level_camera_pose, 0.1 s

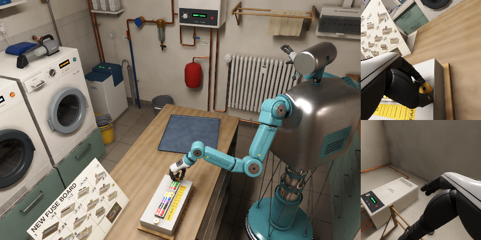R 692 720 1732, -29 22 93, -39 -91 10, 96, tips 15 -12 123, 21 106 124, 4 106 125. L -46 1079 973, 0 100 0, 98 0 20, 14, tips 15 -27 125, 16 -67 126, 6 -43 74. Base. Camera 2014, -2 58 81, 100 3 0
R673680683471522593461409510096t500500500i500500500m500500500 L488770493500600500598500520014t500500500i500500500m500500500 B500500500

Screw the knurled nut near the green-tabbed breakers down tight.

L488770493500600500598500520012t500501499i500505500
